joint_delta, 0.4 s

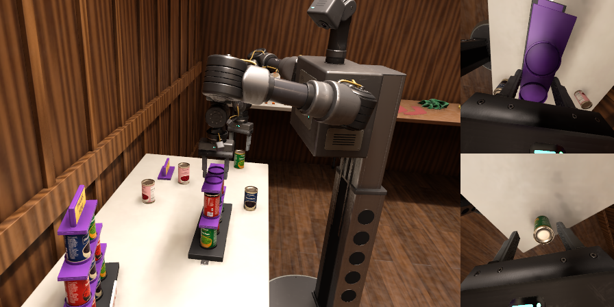R joints 96 72 -124 136 -68 -18 -90, 302 -416 123, 0 1 -100, 86 -51 0, 76. L joints 104 15 -109 118 -70 5 92, 435 109 218, 0 0 -100, 99 -15 0, 58. Torso joints 752. Base. Camera 489 1242 750, -8 -92 -37, -100 7 6

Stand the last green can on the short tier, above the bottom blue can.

R492562501468505500403500 L500499501500500501502490 B500500500
